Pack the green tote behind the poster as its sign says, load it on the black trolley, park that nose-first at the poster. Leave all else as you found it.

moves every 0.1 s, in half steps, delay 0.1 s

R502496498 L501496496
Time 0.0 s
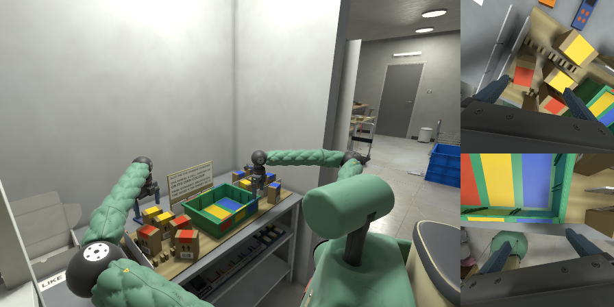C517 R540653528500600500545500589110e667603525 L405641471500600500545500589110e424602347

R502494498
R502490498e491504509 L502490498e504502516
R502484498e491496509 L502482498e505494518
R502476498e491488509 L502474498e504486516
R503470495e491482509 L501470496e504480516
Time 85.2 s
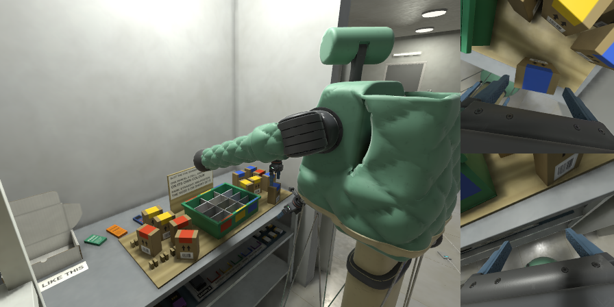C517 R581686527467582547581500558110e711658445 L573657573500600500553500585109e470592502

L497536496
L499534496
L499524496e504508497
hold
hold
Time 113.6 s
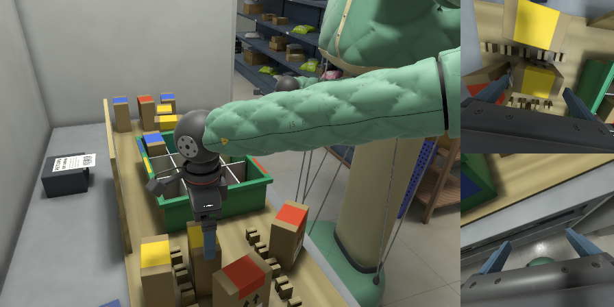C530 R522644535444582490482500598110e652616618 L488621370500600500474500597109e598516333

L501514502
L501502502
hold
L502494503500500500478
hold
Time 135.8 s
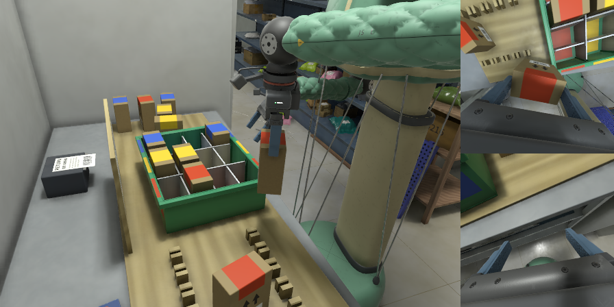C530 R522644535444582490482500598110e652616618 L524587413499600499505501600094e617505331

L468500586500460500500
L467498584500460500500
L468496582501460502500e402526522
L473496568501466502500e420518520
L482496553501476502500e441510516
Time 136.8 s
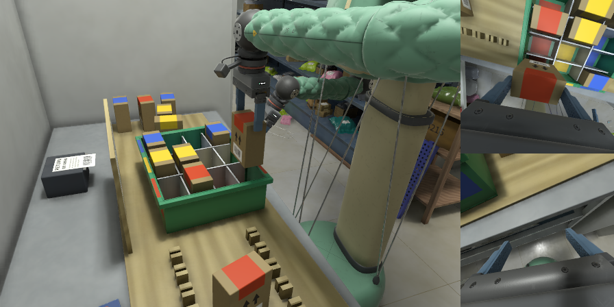C530 R523644535444582490482500598110e652616618 L513588439500600500461500592094e581515336

hold
L501512502
L501532502
L501558502
L501578502
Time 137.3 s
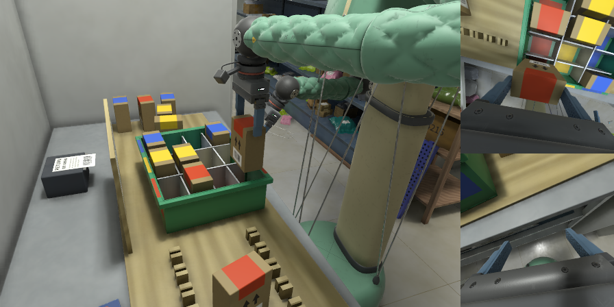C530 R522644535444582490482500598110e652616618 L512592439500600500461500592094e581516336

L501588502
L502588503e489532509
L502578503e488524508
L502564503
L502544503
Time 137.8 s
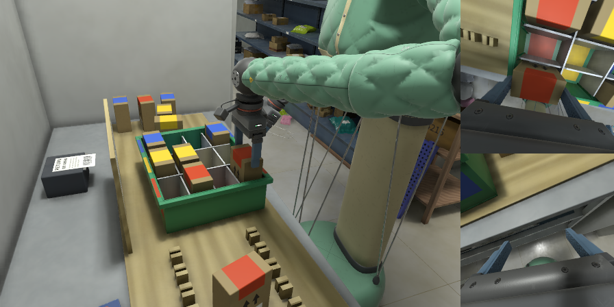C530 R522644535444582490482500598110e652616618 L512616439500600500461500592094e578525339

L504530502
L503512501
hold
hold
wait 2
L498496501
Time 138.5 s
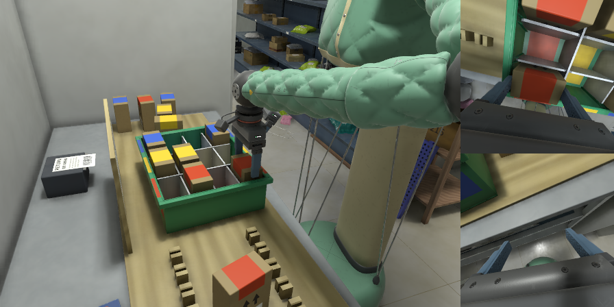C530 R522644535444582490482500598110e652616618 L512621439500600500461500592094e578527339

hold
hold
hold
L502498503500500500510
L501498502500500500507
hold
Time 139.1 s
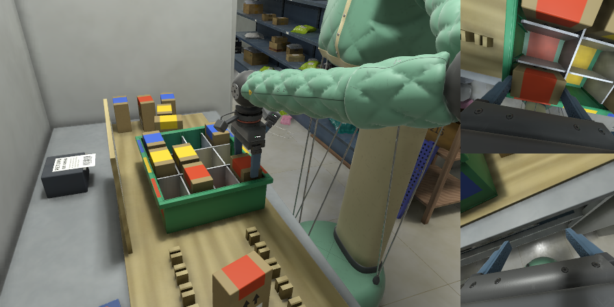C530 R522644535444582490482500598110e652616618 L512621439500600500461500592094e578527339

hold
L504488502
L504472502
L502452496500502500500
L501438483500508500500
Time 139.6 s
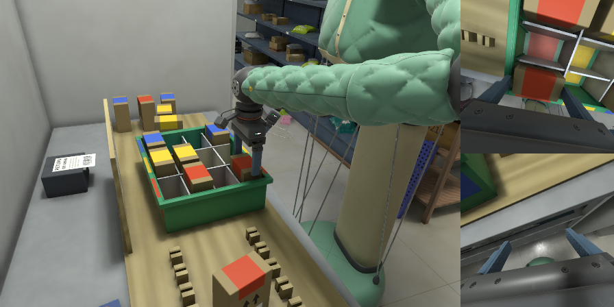C530 R522644535444582490482500598110e652616618 L512617438500600500461500592101e579527339

L499444460500518500500
L496468433500530500500
L497490416499536498508
L497496408499540498500e562462481
L494496408500540500500
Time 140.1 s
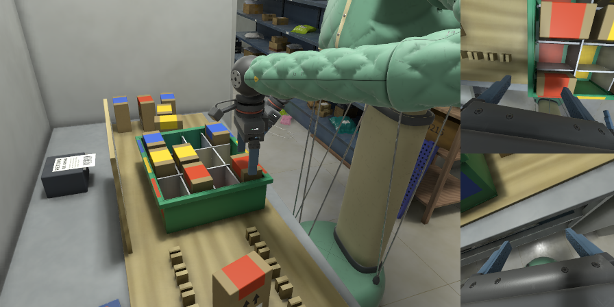C530 R523644535444582490482500598110e652616618 L512609423500600500483500598109e590518335

L494496408500540500500
L496498411498538501500
L497496408498540501500
L496496411500540500500
L495496410500540500500
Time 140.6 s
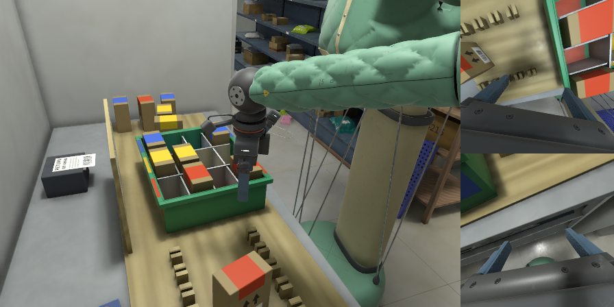C530 R522644535444582490482500598110e652616618 L510609399500600500518500598109e605511332

L496496407498540501500
L497496408498538501500
L496496411498538501500
L496496411499538498500
L495496410499540498500
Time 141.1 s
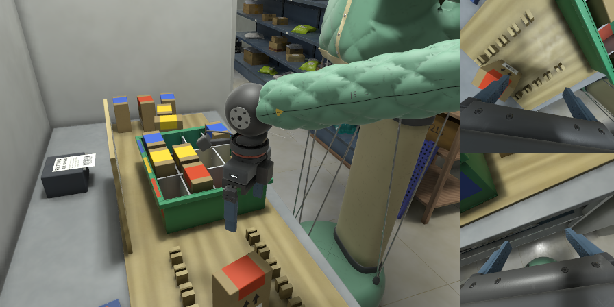C530 R522644535444582490482500598110e652616618 L509609375500600500551500586109e616507331

L496496411500540500500
L496496411498540501500
L496498418498538501500
L497506435498530501500
L499518462500516500500
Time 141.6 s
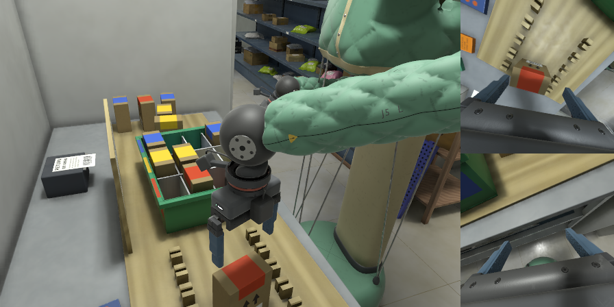C530 R522644535444582490482500598110e652616618 L508609352500600500577500564109e622505331

L502518484
L501508497
L501498502498500501500
hold
hold
